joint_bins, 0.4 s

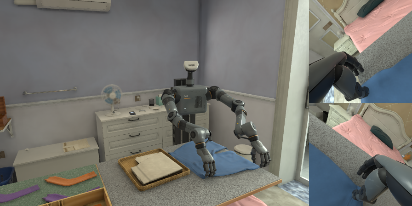R joints 61 17 -28 39 31 -55 15, 805 -182 873, 0 0 -100, 99 10 0, 41, tips 16 18 124, 26 76 125, 6 76 125, -15 76 121. L joints 70 31 -76 53 51 -52 61, 792 159 870, 0 0 -100, -98 -19 0, 41, tips 17 -18 123, 26 -75 125, 6 -76 125, -15 -76 121. Torso joints 638. Base. Camera 1814 -698 1541, -95 20 -22, 21 98 -3

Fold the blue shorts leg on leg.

129 126 127 121 129 134 127 110 128 128 128 128 128 128 128 128 128 128 128 128 126 125 127 124 127 131 128 109 128 128 128 128 128 128 128 128 128 128 128 128 128 128 128 128
